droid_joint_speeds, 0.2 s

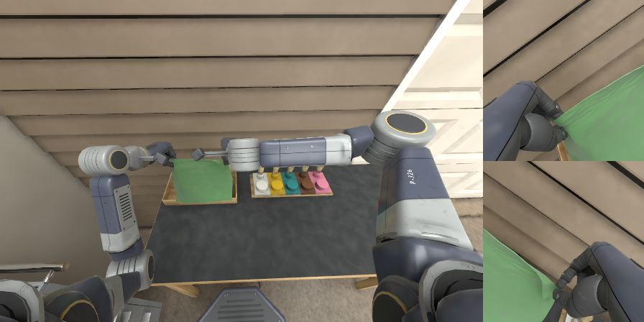R joints 17 97 -95 103 45 -71 93, 521 38 256, 21 16 -97, 97 9 22, 0, tips 16 40 123, 16 55 125, 7 45 63, -10 43 56, -22 42 51. L joints 27 33 -14 112 27 -95 -1, 522 225 243, 20 -16 -97, -97 11 -22, 0, tips 7 -46 123, 20 -46 124, 6 -45 63, -10 -43 56, -22 -42 51. Torso joints 608. Base. Camera 115 -3 671, 70 -3 -72, -4 -100 0

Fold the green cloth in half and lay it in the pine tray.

[0.01, -0.03, -0.03, -0.25, -0.03, 0.23, -0.13, 1.00, 0.000, 0.000, 0.000, 0.000, 0.000, 0.000, 0.000, 0.000, 0.000, 0.000, 0.000, 0.000, 0.000, 0.000, 0.000, -0.07, 0.12, -0.01, -0.28, -0.03, 0.22, -0.02, 0.99, 0.000, 0.000, 0.000, 0.000, 0.000, 0.000, 0.000, 0.000, 0.000, 0.000, 0.000, 0.000, 0.000, 0.000, 0.000, 0.000, 0.000, 0.000, 0.00]
